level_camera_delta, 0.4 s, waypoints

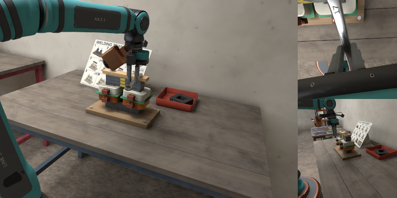R -41 294 873, 1 100 6, 98 0 -19, 17. Camera 520, 3 39 92, 100 -8 0

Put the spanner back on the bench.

R504488471500498501483
